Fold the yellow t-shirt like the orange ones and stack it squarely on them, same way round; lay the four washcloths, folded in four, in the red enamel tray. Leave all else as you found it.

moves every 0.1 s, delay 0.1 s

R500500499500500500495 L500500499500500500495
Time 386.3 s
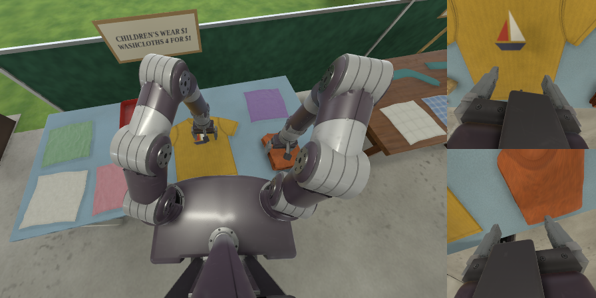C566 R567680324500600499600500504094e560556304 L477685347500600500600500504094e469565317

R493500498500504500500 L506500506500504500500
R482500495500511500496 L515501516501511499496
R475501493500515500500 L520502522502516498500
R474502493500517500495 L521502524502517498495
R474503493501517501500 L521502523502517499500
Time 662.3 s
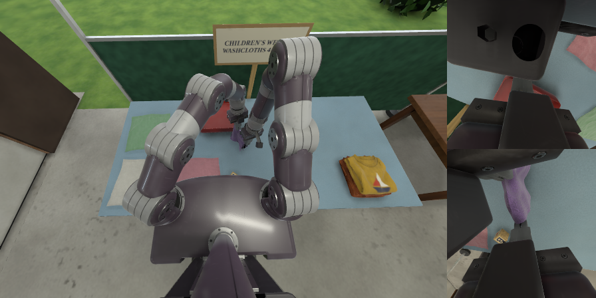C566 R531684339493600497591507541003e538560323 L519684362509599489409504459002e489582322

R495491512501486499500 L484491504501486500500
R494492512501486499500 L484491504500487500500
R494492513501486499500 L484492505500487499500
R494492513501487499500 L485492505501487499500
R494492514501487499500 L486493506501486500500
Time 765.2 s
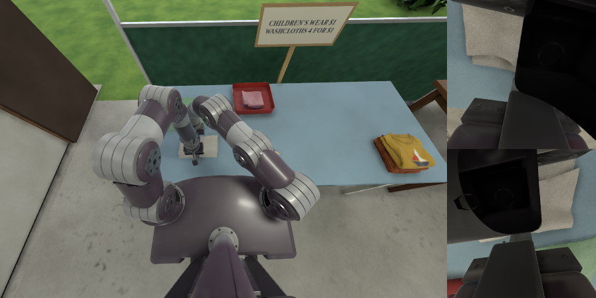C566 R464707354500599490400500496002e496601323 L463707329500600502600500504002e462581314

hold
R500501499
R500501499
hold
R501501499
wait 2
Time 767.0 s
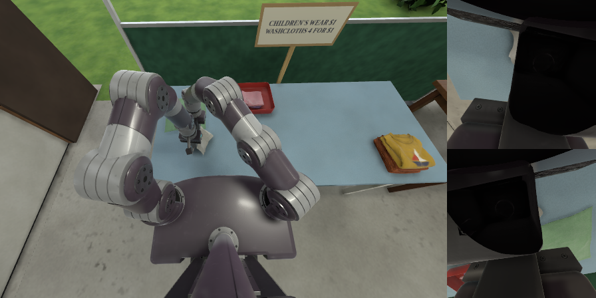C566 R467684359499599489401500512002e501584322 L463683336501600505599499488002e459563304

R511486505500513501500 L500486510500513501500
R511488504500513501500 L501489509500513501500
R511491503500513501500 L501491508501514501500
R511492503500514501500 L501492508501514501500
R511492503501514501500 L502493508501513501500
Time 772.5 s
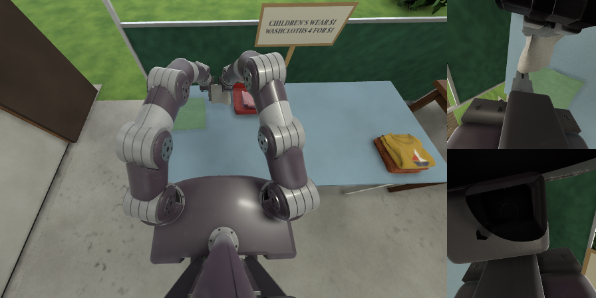C566 R502661415486581557497442582002e526572329 L479661415503582557503557418002e466578324

hold
hold
hold
hold
hold
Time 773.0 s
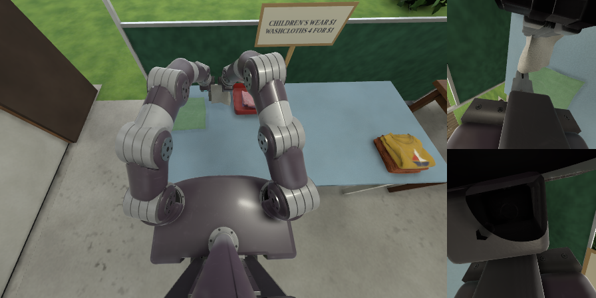C566 R502661415486581557497442582002e526572329 L479661415503582557503557418002e466578324

hold
hold
hold
hold
hold
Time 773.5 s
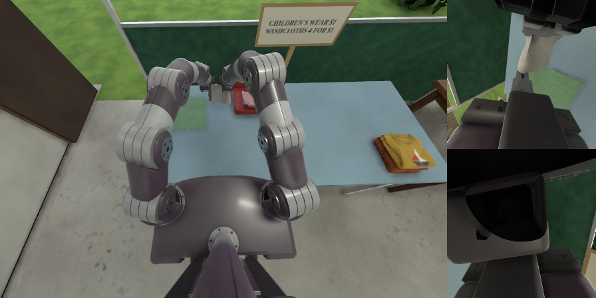C566 R502661415486581557497442582002e526572329 L479661415503582557503557418002e466578324

hold
B502496500
B507487500
B513476500
B518465499
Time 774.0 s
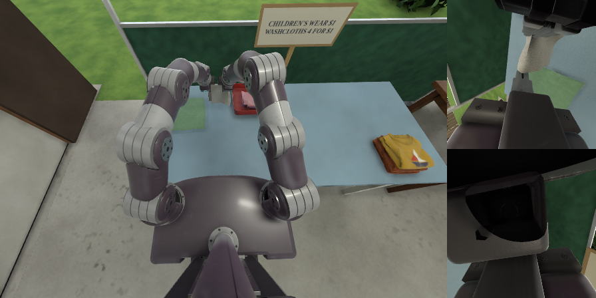C565 R503661415487581557497442582002e528572330 L479660416503582557503557418002e467578325

B522455499
R502500499 B526449499
B529444499
B530443499
B529444500
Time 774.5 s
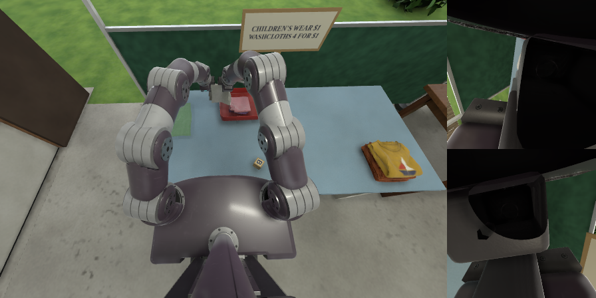C566 R502661415487581557497442582002e527572329 L479660416503582557503557418002e466578324

B527447499
B524453499
B520461499
B515471500
B510481500
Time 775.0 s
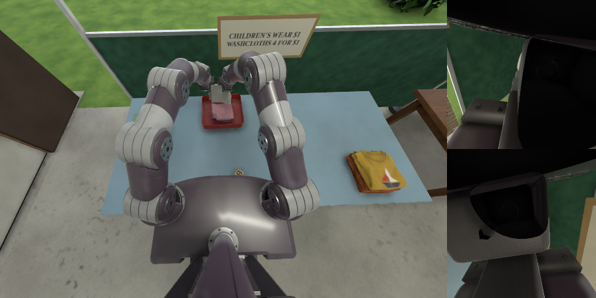C566 R502661415486581557497443582002e525572329 L478661415502582557503557418002e465578323

hold
hold
hold
hold
hold
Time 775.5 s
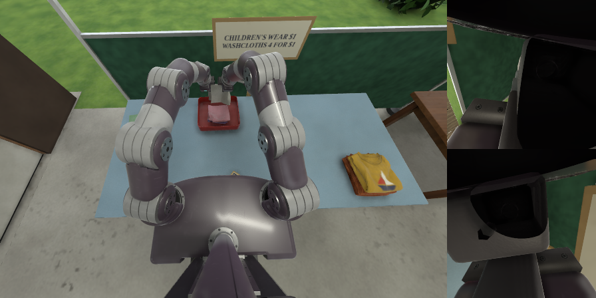C566 R502661415487581557497442582002e527572329 L479660415503582557503557418002e467578324

hold
hold
hold
hold
hold
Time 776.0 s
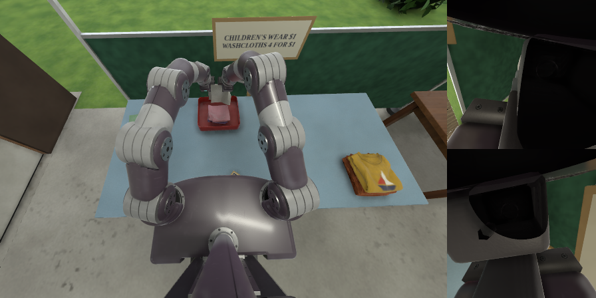C566 R502661415486581557497442582002e527572329 L479661415503582557503557418002e466578324

hold
hold
hold
hold
hold
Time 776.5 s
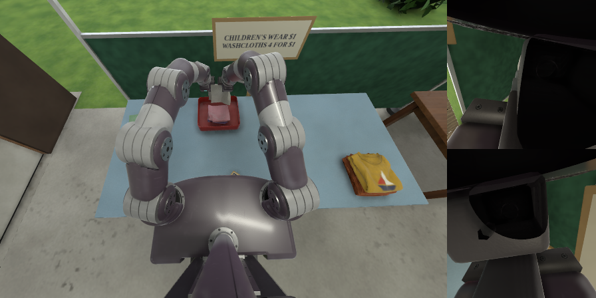C566 R502661415486581557497442582002e526572329 L479661415503582557503557418002e466578324

hold
hold
hold
hold
hold
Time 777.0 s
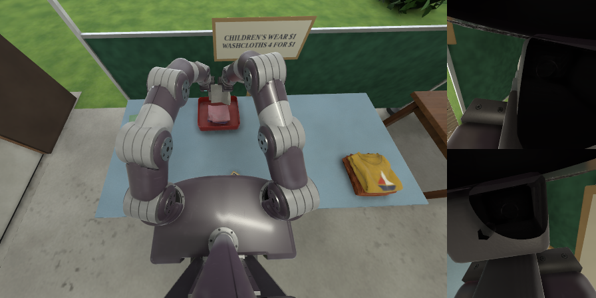C566 R502661415486581557497442582002e526572329 L479661415503582557503557418002e466578324

hold
hold
hold
hold
hold
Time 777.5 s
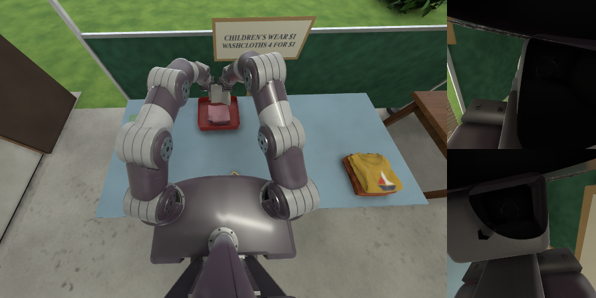C566 R502661415486581557497442582002e526572329 L479661415503582557503557418002e466578324

hold
R499506507502500500500 L499506507502500500500
R498513515503500500500 L498513515503500500500
R498517518504500500500 L497517518504500500500
R498516517504500501500 L498516517504500500500
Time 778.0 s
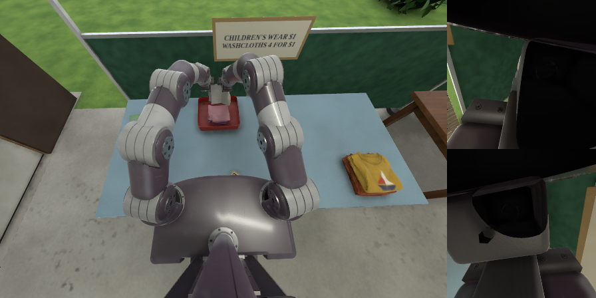C566 R502664418487580558497441581002e526576331 L478663419503581558503558419002e466581327

R499515515504500501500 L499515514505500500500
R499515513504500500500 L499516513505500500500
R500516511504500500500 L499517511504500500500
R499515508504500500500 L499514508503500501500
R500511500502500500500 L500510500
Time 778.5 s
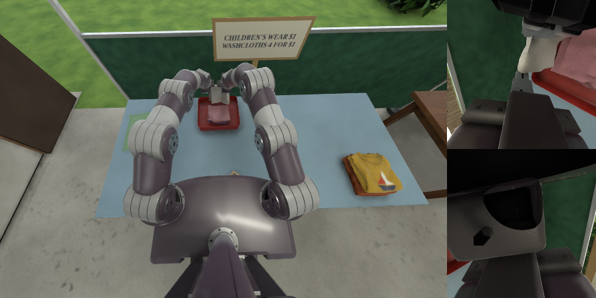C566 R501673426486576563497436577002e525588336 L478672427503577563503563423002e466593331

R501507492499500500500 L500508491500500500500
R501505486498500500500 L500506485498500500500
R501507482498500500500 L501507482497500500500
R501508479497500500500 L501507480497500500500
R501508478497500500500 L501508479497500500500
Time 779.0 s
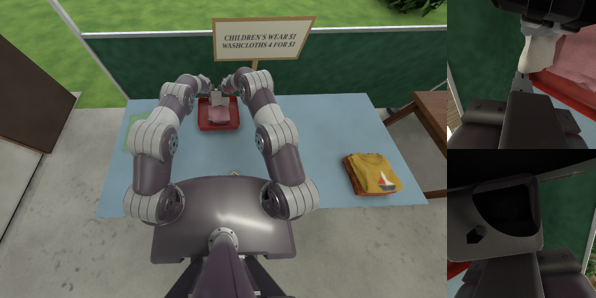C566 R501677422486577562497437577002e525589335 L478677423502578563503563422002e466594329

R500509477497500500500 L501509478497500500500
R500510477497500500500 L501510478497500500500
R501511478497501500500 L501511479497500500500
R501512479497500500500 L501512479497500500500
R501514480497500500500 L501514480497500500500
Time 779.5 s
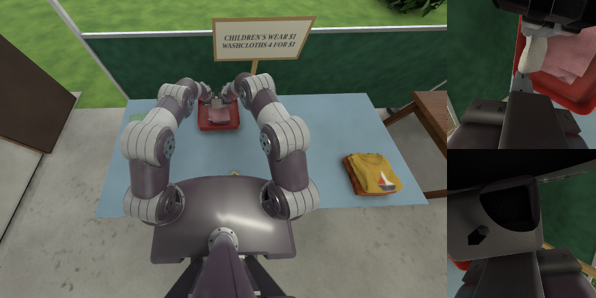C566 R501682411486580558497441581002e525588330 L478682412502581558503558419002e467592325

R501514481497500500500 L501514482497501500500
R501515482497500499500 L501515482497501500500
R501515483497500499500 L500515482497500500500
R500515483497500500500 L500515483497500500500
R500516483497500500500 L501515484497500500500
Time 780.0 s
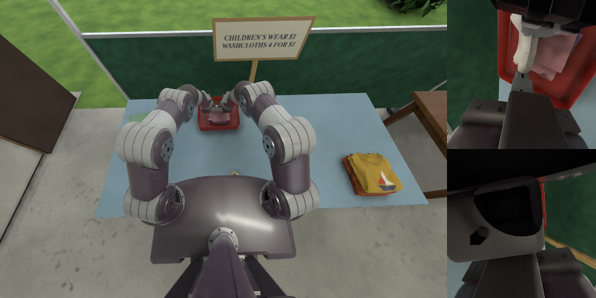C566 R502690402487583554497445584002e525591326 L479690402503584554503554416002e467593322

R501515485497500500500 L501515485497500500500
R501514486497500500500 L500514487497500500500
R500513488497500500500 L500513488497500500500
R500512489497500500500 L501512489497500500500
R501511490498500500500 L501511490497500500500
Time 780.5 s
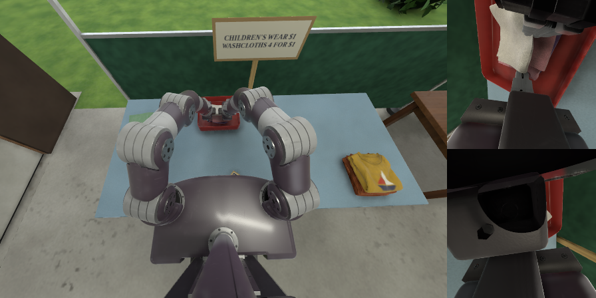C566 R502698395487586549497450587002e525594325 L479697395503587549503549413002e467596321

R501510491498500500500 L500510492
R500505495 L500506494499500500500
hold
R500500499
hold
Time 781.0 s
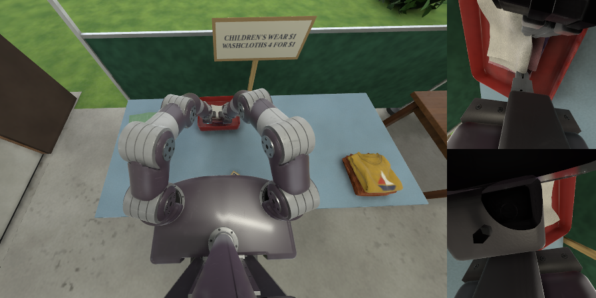C566 R502702392487588547496453588002e525596325 L479702392503589546504546411002e468598321

hold
hold
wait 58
R500498503500500500513 L500499503500500500513
R500497507500500500528 L500498507500500500528
R500496507 L500497507
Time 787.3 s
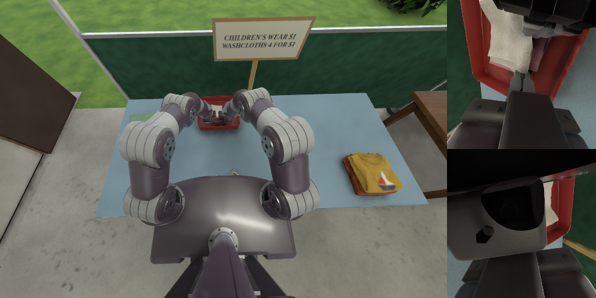C566 R502701393487587547496453588017e524596325 L479701393503589546504546411023e468598322

R500494503500500500504 L500493504500500500504
R501489497 L499489497
R502484492500500500504 L499484492500500500504
R503481488 L500480488
R503480487 L499479487
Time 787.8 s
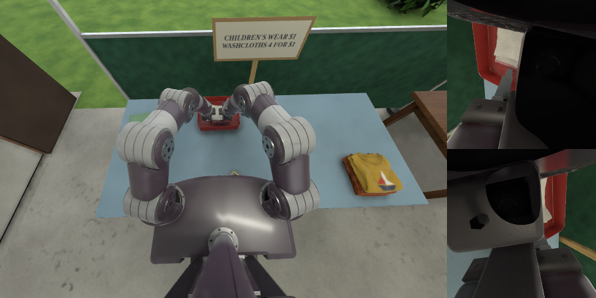C566 R503696392487588546497453588038e525591326 L479696393503589546504546411038e467593322

R501484490498501500500 L497483490498501500500
R499489494495501500500 L495488493496501500500
R498493496493501499500 L493492495494501501500
R499493496494502499503 L491492494494501501503
R498492494494502499500 L489491494494501500500
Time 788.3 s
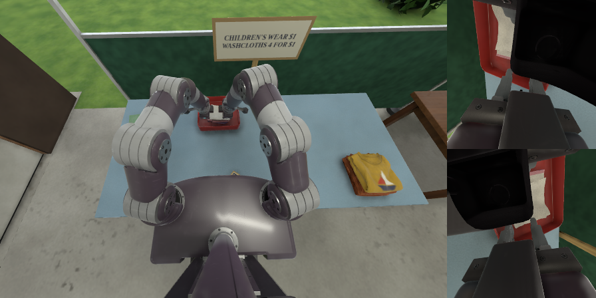C566 R503689388488591540498459591038e523579328 L476688389503591541502541409039e466582322

R497491493494502500500 L486490493494501500500
R495492494492502500500 L483491494494501501500
R493493495491502500500 L478492495492501501500
R491494494490502500500 L471494495491502501500
R490495494492503500500 L467497496492502502500
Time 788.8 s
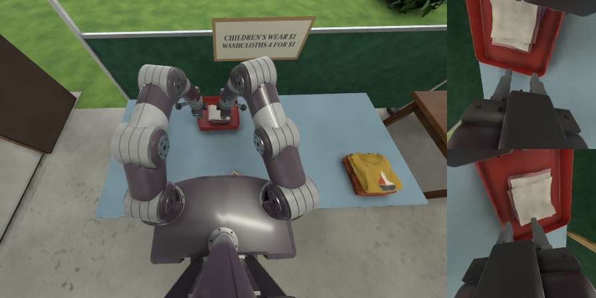C566 R501685386491596528501472596041e522575329 L466683386503596529500529404041e461576324

R489498495493504499500 L464499498494503503500
R488500496494504499500 L461502500494504503500
R487500496495503499500 L457504502495504503500
R485499496495503499500 L453507504495503503500
R485500496495503500500 L453508505495503503500
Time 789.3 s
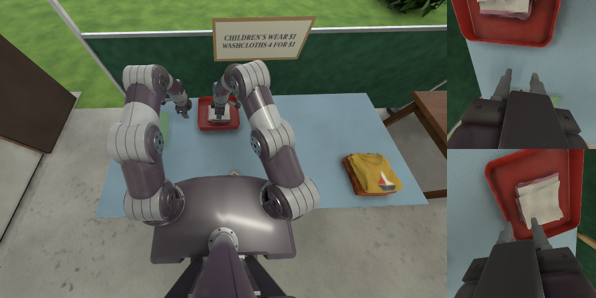C566 R494684383494598517507484598041e518578329 L446684386500598518493518402041e450578327

R491500497497502500500 L470506503
R497500498499501500500
L500499499500500501500
hold
hold
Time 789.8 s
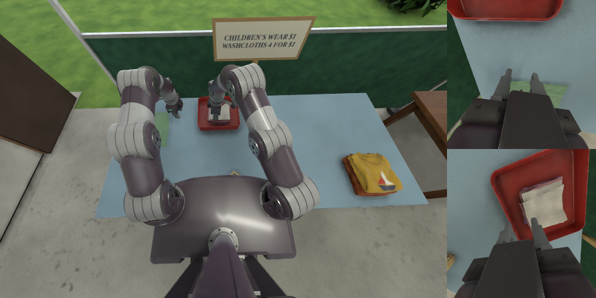C566 R491684383494599513510488599041e516580329 L435686388499599514490513401041e443582329

hold
hold
B500503501
B501513506
B502526513
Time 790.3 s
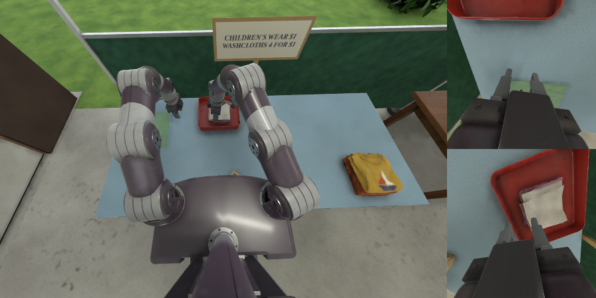C566 R491684383494599513510488599041e516580329 L435686388498599514490513401041e443582329

B503539519
B503550525
B504558529
B504562531
B504562531
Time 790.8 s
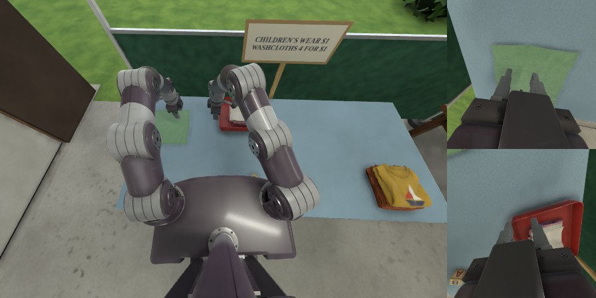C566 R491684383494599513510488599041e520580329 L435686388498599514490514401041e448582329

B503560530
B503554527
B503547523
B502535517
R503500500 B501522511
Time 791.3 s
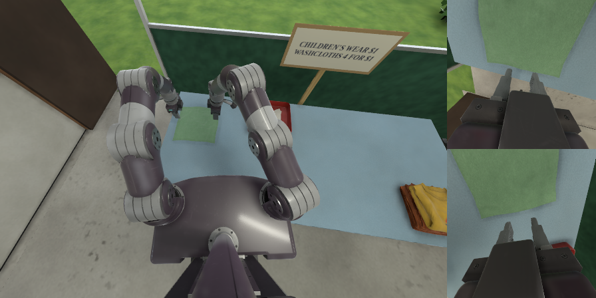C566 R491684383495599513510488599041e520580329 L436686387499599514490514401041e447582329

hold
hold
hold
hold
hold
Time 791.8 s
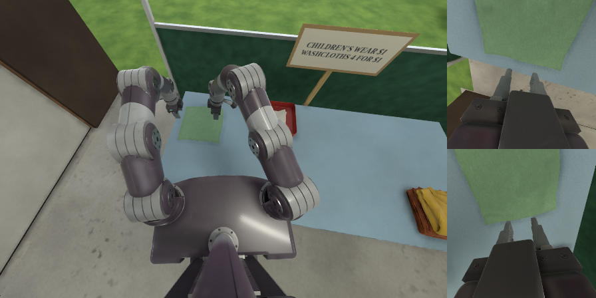C566 R491684383494599513510488599041e515580329 L435686388498599514490513401041e443582329

hold
hold
R501501499 L501501499
R502509499499500499500 L501508500499500500500
R504518499497500499500 L502517500497500500500
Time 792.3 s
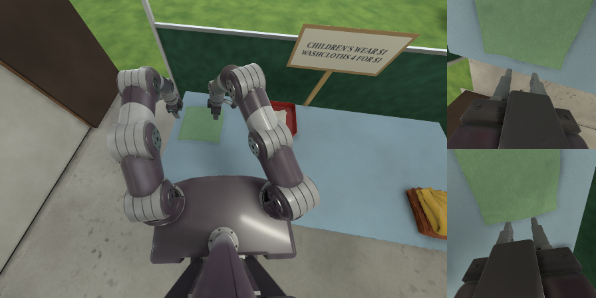C566 R491685383494599513510488599041e516580329 L435687388498599514490513401041e444582329

R506524500496500499500 L503521501496500500500
R506524500497500499500 L503521501496500500500
R505523499497500498500 L503520501497500499500
R505522499497500498500 L503520500497500499500
R505523499497501499500 L503520501497500500500
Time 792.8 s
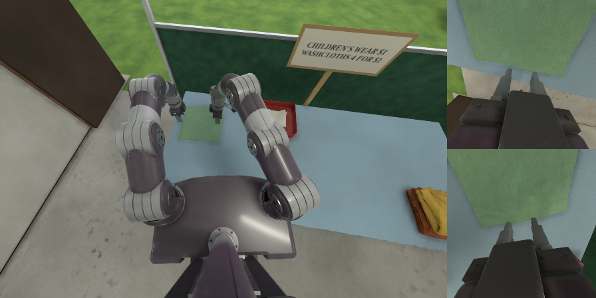C566 R494697383497600506509494599041e516590333 L437697388499600507490507401041e444593333

R506523499497501499500 L503521501497500500500
R506523499497500499500 L503521501497500500500
R505521499497500499500 L502519501497500500500
R503513499498500499500 L502512500
hold
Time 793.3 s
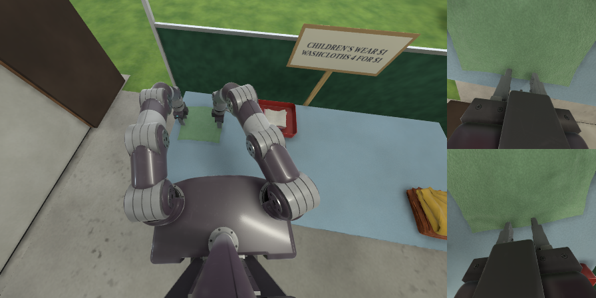C566 R496709383500600500510500599041e516603336 L438708389500600500490500400041e445605336

R500500499
L500499499
R500501499
R500503499 L500504500
R499507499 L501507499
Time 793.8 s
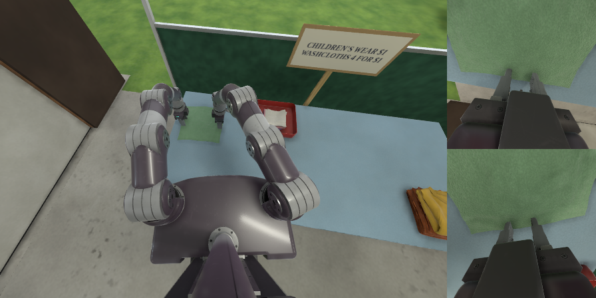C566 R496709383500600500510500600041e516604336 L438709389499600500490500400041e445606336

R499508500 L501508499
R500507500 L500508499
R501507499 L500507499
R500507499 L500506499
hold
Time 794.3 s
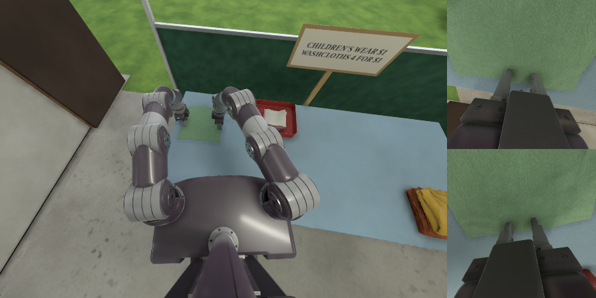C566 R496713383500600500510500600041e516608336 L438712390499600501490500400041e445610337

hold
R500505499500500500496 L501505499499500499495
hold
hold
L500505498500500500500
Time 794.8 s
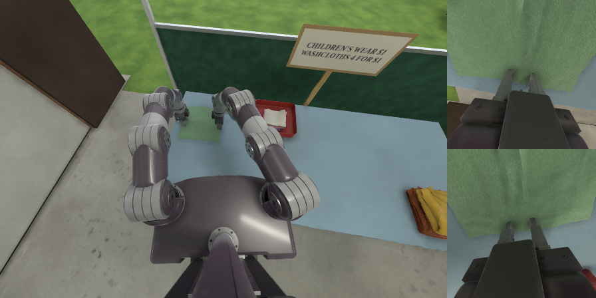C565 R496713384500600500510500600037e516609337 L438712390500600500490500400036e445611337

R500505499500500500496 L500505498500500500497
hold
R500505500501500500495 L501505499500500500495
hold
R500505499500500500496 L500505498499500500496
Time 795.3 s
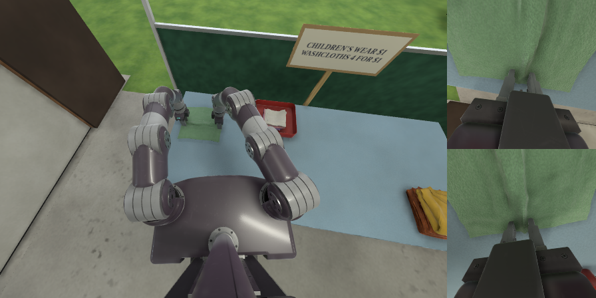C565 R496713384500600500510500600029e516609337 L438712390499600501490501400029e445611337

hold
R501505499500500500496 L501505498500500499495
hold
R500505499500500500495 L500506498499500500496
hold
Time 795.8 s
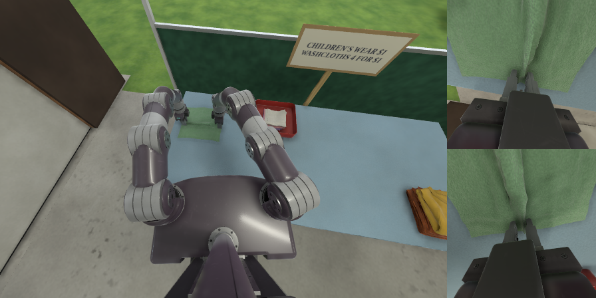C565 R496713384500600500510500600017e516609337 L438712390500600501490501400017e445610337

R500505499500500500496 L501505498500500500495
hold
R501505499500500500493 L501505498499500500494
R501505499500500500494 L501505498499500500494
R501505498500500500495
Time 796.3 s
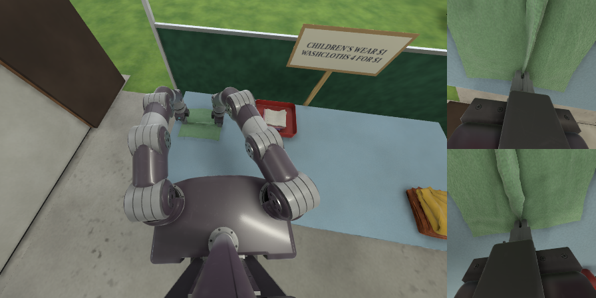C565 R496713384500600500510500599004e516609337 L438712390499600500490500400005e445611337

L500505498500500500495
hold
hold
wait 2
R501499498 L501499498
R501492498 L501493498
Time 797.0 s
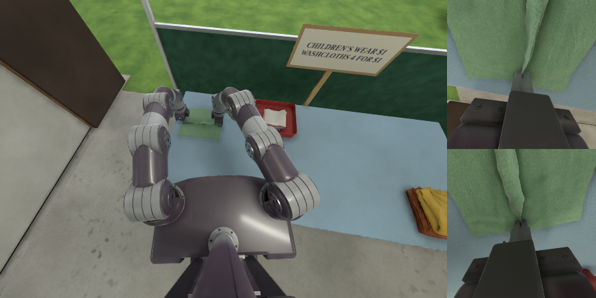C566 R496713384500600500510500599003e516609337 L438712390499600500490500400003e445611337

R500485499 L501485498
R500480498 L501480498
R500478498501500500500 L501478497
R500477498502500500500 L501477498501500500500
R500474497502500500500 L500474498503500500500
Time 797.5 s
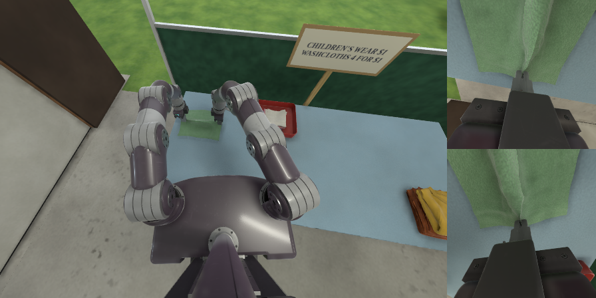C566 R496704383500600501510499599002e516600335 L439703389499600501490501400003e445603336

R500472496503500500500 L500471497503500500500
R501471496503500500500 L500470495503500500500
R501472495503500500500 L500470494503500500500
R500473492502500500500 L500472492502500500500
R500475489502499500500 L500474489501500500500
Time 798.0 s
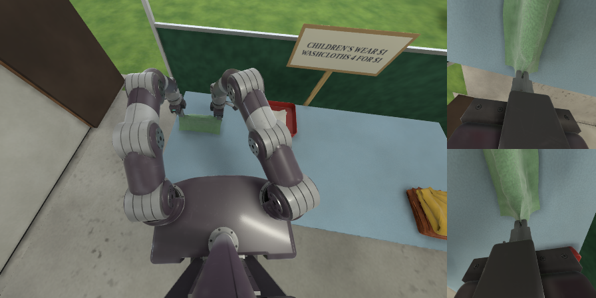C566 R496689381500600507510493599002e516585331 L439688387499600507490507401003e445587332

R500477485 L499477483501499500500
R499480481501499500500 L499480478
R498486477500498500500 L499486474500498500500
R499492474 L498492471499498499500
R499496472498498500500 L498496467498498499500
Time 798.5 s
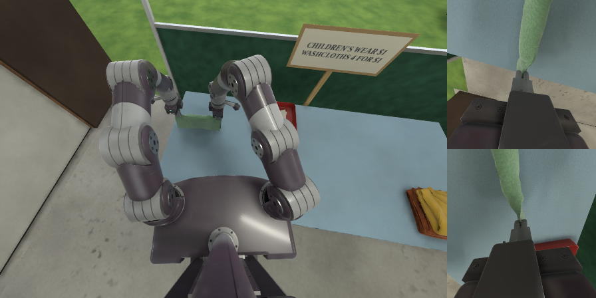C566 R495679372499600509507492599002e517571325 L438678377499600508492508401003e445572324

R499497469498498500500 L499498464498498500500
R499498466497497499500 L499499461498497500500
R500498466 L499499460497497500500
R500499468498498500500 L499499462497498500500
R500500470498498500500 L499500465497498500500
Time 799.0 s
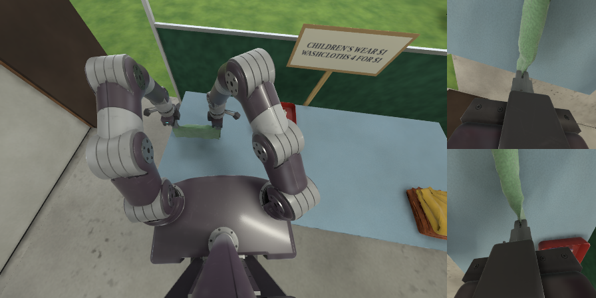C566 R495677355500600505504495600002e515564318 L437677357500600505497505400003e445564315

R499501472498498500500 L499500468498498500500
R499501473498498500500 L499501470499498500500
R499501474498498500500 L500502471499498500500
R500502475499498500500 L500503471498498500500
R500503477499498500500 L499503473498498500500
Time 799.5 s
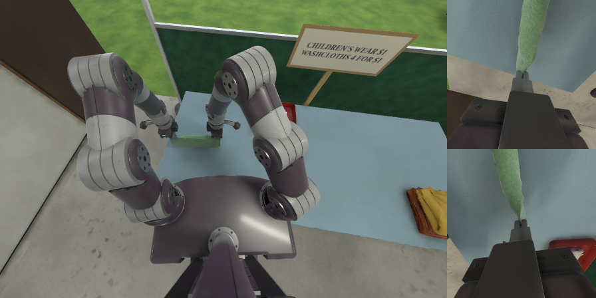C566 R494677341500600502500498600002e514559312 L437677341500600503500503400003e444558308

R500504478499498500500 L499503474
R500505479498498500500 L500504475499498500500
R500505480 L500504477499498500500
R500503488499499500500 L500503486
hold
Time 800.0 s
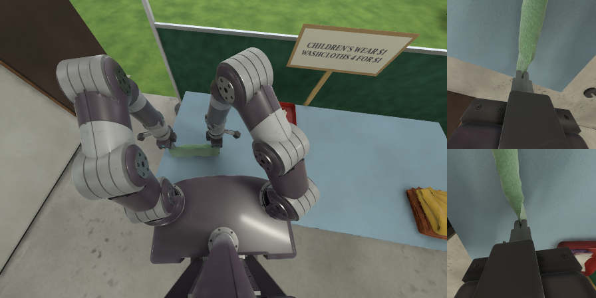C566 R494679330500600500497500600002e511558309 L437679328500600501503501400003e443557304

hold
hold
hold
hold
hold
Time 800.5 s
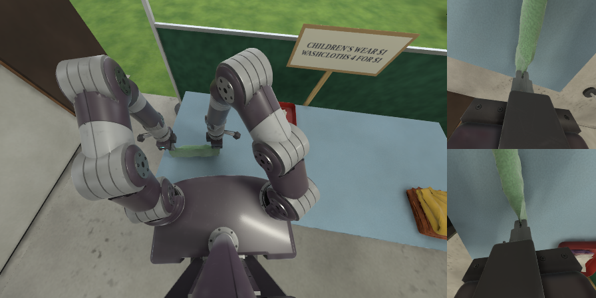C566 R494679330500600500497500600002e511558309 L437679328500600500503500400003e443557304

hold
hold
hold
hold
hold
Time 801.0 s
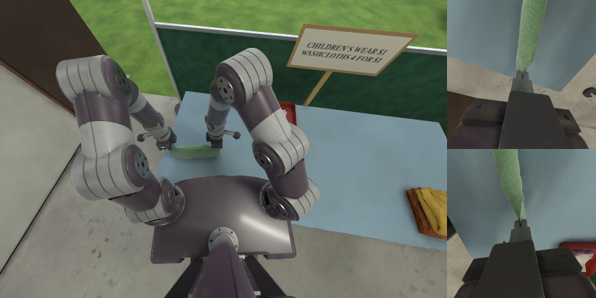C566 R494679330500600500497500600002e511558309 L437679328500600500503500400003e443557304

hold
hold
hold
hold
hold
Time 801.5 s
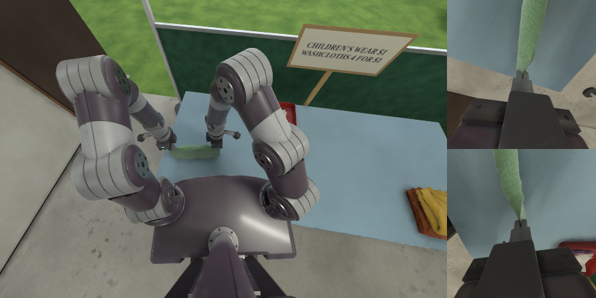C566 R494679330500600500497500600002e511558309 L437679328500600500503500400003e443557304

hold
hold
hold
hold
hold
